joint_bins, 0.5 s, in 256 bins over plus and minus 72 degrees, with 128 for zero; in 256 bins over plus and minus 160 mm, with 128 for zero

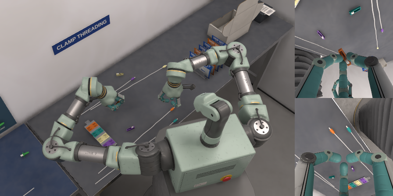R joints 99 13 -88 115 -118 109 108, 383 12 160, 5 2 -100, -75 66 -3, 12, tips 0 -15 132, 12 7 132, -12 7 132. L joints 62 66 -46 118 -109 98 36, 437 254 170, 16 -50 -85, 95 30 0, 7, tips 0 15 147, 7 -7 146, -8 -7 146. Torso joints 261. Base. Camera -418 365 1368, 57 -17 -81, -26 -96 2

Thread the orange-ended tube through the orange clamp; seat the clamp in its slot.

128 129 128 128 128 128 127 23 128 128 128 128 128 128 128 128 128 129 127 127 128 127 129 129 0 128 128 128 128 128 128 128 128 128 128 73 220 142
